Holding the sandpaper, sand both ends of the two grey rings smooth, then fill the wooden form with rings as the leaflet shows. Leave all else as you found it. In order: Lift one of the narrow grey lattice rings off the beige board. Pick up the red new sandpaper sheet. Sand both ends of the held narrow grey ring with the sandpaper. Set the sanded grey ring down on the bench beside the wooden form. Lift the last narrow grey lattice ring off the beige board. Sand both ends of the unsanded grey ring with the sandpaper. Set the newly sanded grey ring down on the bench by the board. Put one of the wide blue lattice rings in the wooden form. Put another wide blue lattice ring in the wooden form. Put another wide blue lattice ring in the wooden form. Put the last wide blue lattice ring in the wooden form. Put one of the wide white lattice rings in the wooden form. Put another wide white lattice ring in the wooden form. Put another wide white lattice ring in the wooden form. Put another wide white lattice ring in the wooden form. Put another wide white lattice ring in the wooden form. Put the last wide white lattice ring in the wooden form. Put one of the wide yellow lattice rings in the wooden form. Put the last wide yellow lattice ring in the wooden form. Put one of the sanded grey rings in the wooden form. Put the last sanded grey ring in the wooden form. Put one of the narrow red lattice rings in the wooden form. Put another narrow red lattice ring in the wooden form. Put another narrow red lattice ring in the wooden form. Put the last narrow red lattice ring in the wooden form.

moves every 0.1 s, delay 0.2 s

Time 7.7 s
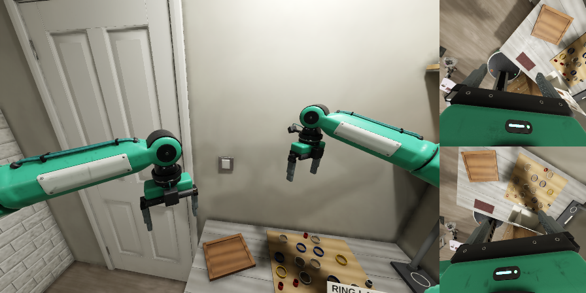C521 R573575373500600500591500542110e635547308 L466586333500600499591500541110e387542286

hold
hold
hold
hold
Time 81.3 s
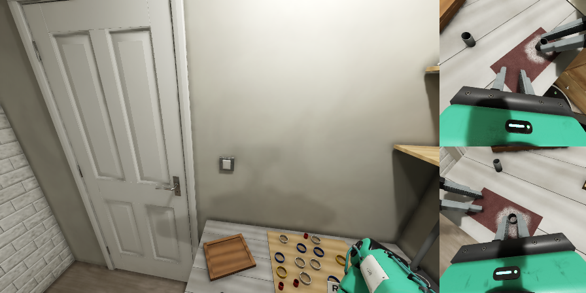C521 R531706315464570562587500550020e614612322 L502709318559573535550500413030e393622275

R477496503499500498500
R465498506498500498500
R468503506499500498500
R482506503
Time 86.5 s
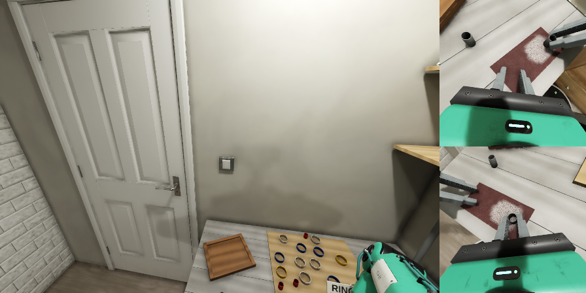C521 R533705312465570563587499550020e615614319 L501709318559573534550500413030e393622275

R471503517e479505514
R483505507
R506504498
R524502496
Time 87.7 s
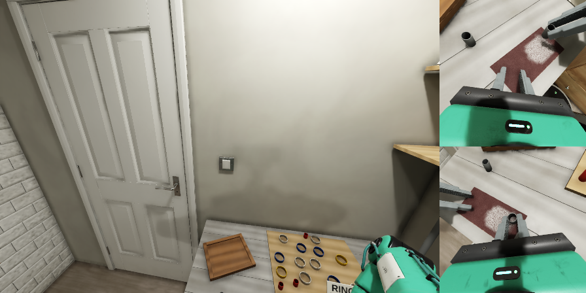C521 R535703317466572560587500550020e619608320 L502709318559573534550500413030e393622275

R500491500
R501484501500501500500
R503479507500503500500
R507481514501506501500
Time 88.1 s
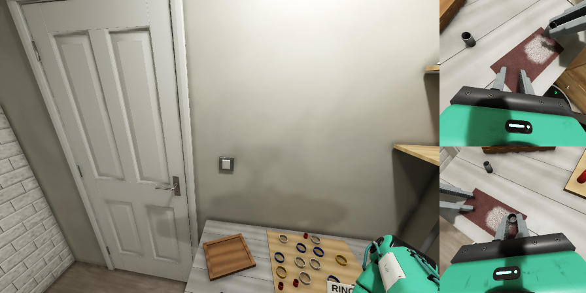C521 R535700317466573560587500549020e620606319 L502709318559573534550500413030e393622275

R512491524501511501500
R515503530502515501500e499496503
R515512530502515500500
R512518524501513500500
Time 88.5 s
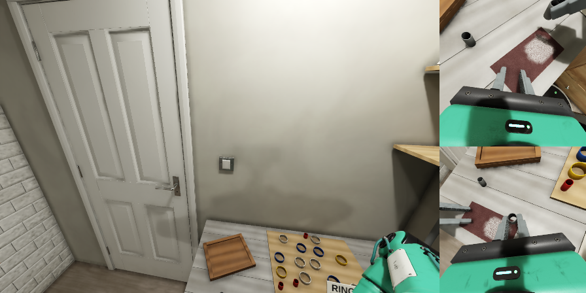C521 R541697328476571566594500534020e623602319 L501709318559573534550500413030e393622275

R508519514
R503516506500503500500
R501509501
R500503500500500500500
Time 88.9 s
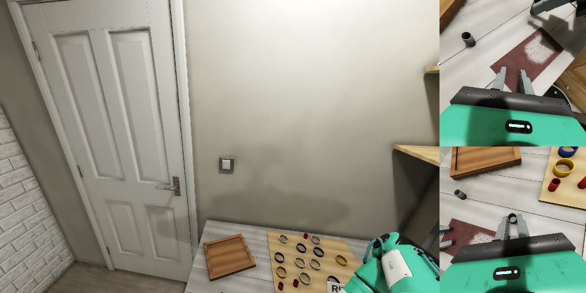C521 R544704333482571569597500525020e620606320 L502709318559573534550500413030e393622274

hold
hold
R499502499
R499506499
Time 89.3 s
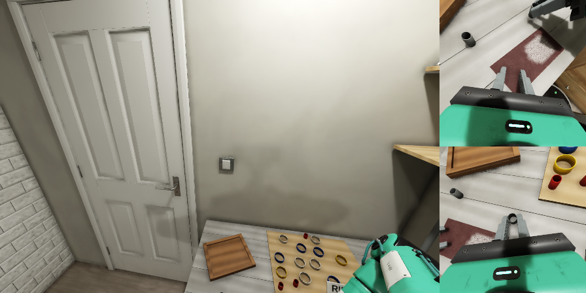C521 R544705333482571569597500525020e620606320 L502709318559573534550500413030e393622275

R499508499
hold
hold
R500503499
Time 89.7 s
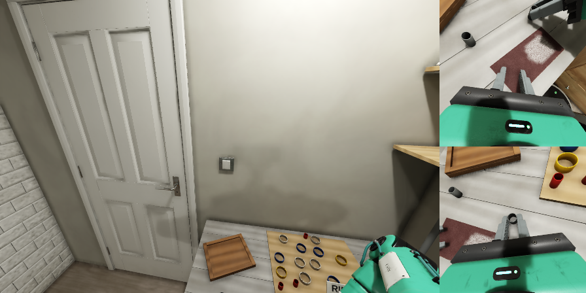C521 R544706333482570569597500525020e619608320 L502709318559573534550500413030e393622275

hold
hold
R500500500500500500500
R500501499499500500510
R500501499499500500505
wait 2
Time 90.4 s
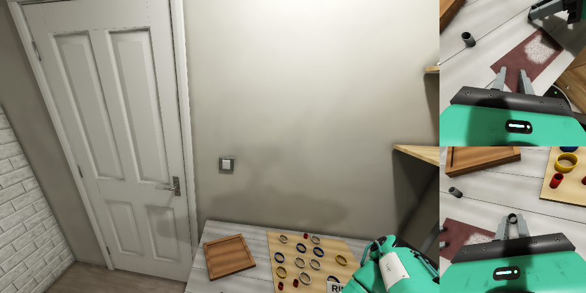C521 R544706333482571569597500525030e620607319 L502709318559573534550500413030e393622275

hold
hold
R500491500500500500511 L496501499
R499480501500500500510 L495491498
R498467505499500500500 L491477497500498501500
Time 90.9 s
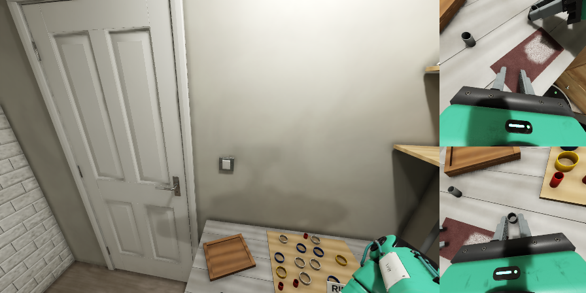C521 R544705333482571568597501525033e620607319 L501709318559573534550500414030e393621274

R497458510498501499495e512473501 L484467494500495501500
R494460522494502499500e509469505 L469473491500489501500
R491466534490503499494 L457483488500484500500
R491472542488504498500 L448491487501481500500e462513449
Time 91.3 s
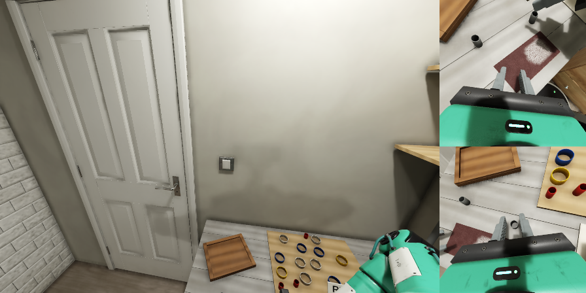C521 R543692336483573567597500524030e625596319 L496699316556574537555501416030e384618270

R495476545487504498496 L446492487501481500500e465509448
R505485544486505498500 L446493486501481500500e469506448
R516494542484505498496 L446494486501481500500e472504448
R526505538483505498500 L446493485500480500500e475501449
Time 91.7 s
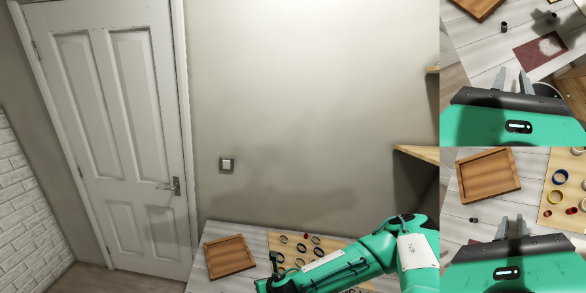C521 R541681354488584553598502519020e627585322 L475695311544574550575501434030e369622249

R533512535483506498497 L446493485500481500500e477497452
R538516532483506498500 L446493485501481500500e480494454
R539518531483506498497 L446493485501481500500e482492456
R539518531483505498500 L446493485501481500500e484489458
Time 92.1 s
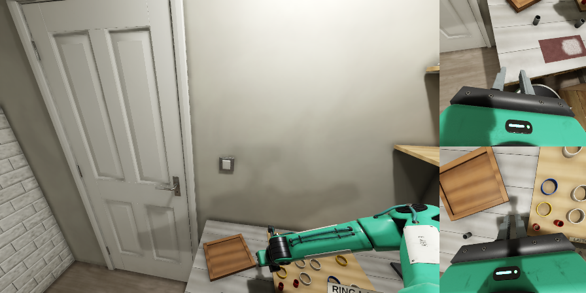C521 R555685372495595529600503509013e627580322 L450692305526574562592501460030e359621228

R538519530484505498500 L446493485501481500500e486487461
R534520527485505498500 L448493485500482500500
R529523522487504498500 L452494486500483500500
R518521513492502498500 L463495489501487500500
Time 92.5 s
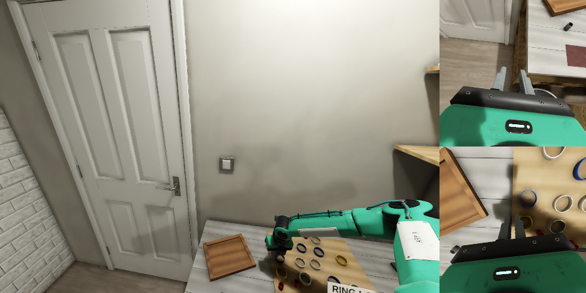C521 R571694385499600507600501501009e622582327 L427689299508574567599501486030e352615211

R508518505497501499503 L476496492501491500500
R502510500500500500503 L488498495
R500504499501500500497 L496499498
hold
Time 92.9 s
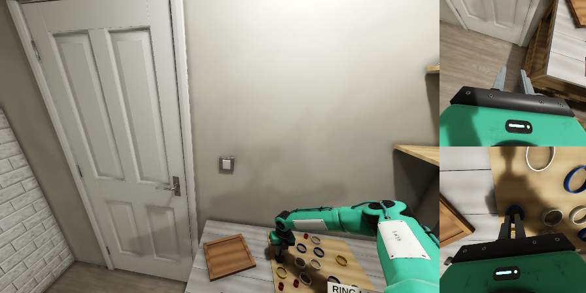C521 R576701389500600499600500499012e617587331 L416687295499573568600501500030e351612203

hold
hold
hold
hold
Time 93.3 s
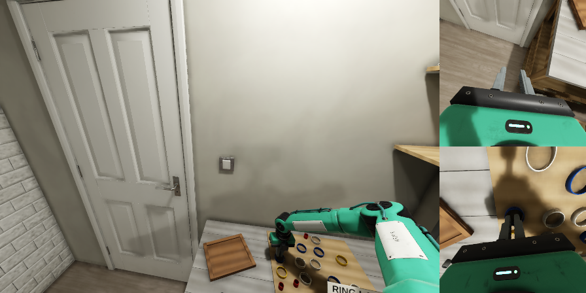C521 R576702389500600500600500499008e617587331 L416687295499573568600502500030e351612203

R500498499
R500498498
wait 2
R500499499
L500500499
hold
R502503498
R503508497
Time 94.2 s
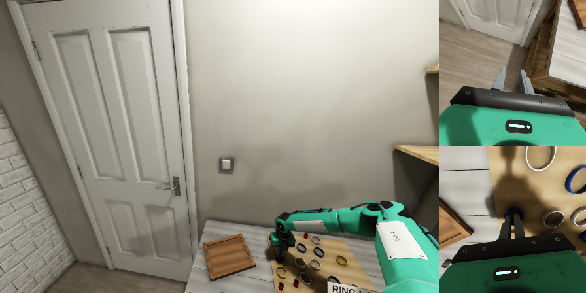C521 R576701389500600500600500499008e617587331 L416687295499573568600502500030e351612203

R502510497
R501509498
R500506499
R500503499500500500517
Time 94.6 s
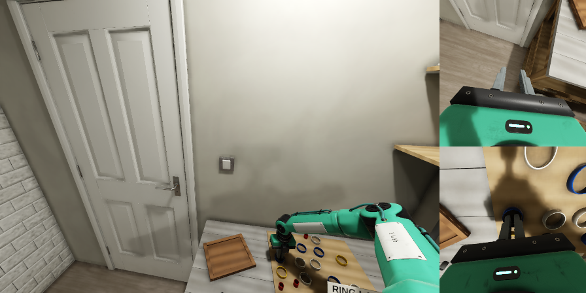C521 R576705388500600499600500499008e616589331 L416687296499573568600502500030e351612203

R500501499
hold
R500500499
hold
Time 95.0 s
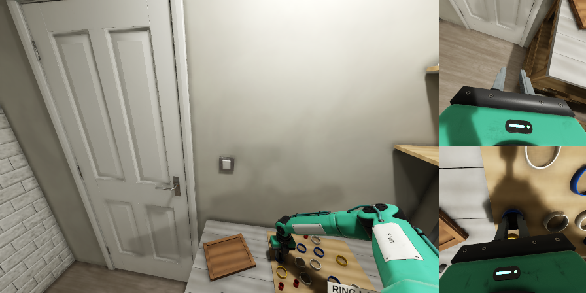C521 R577706389500600499600500499021e616589331 L416687296499573568600501500030e351612203

hold
R500492499
R499482499
R495469501
R487463501 L500499498
R470471503500497500500e493490508 L500499498500499500500
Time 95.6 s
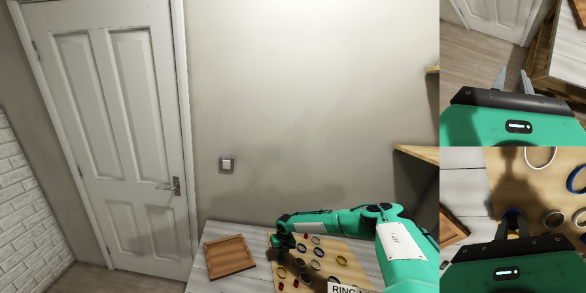C521 R575698389500600500600500499021e618586330 L416687295499573568600502500030e350612203

R455486504500496500500e479497518
R446496506500495500500
R447499506500495500500
R447499506500495500500
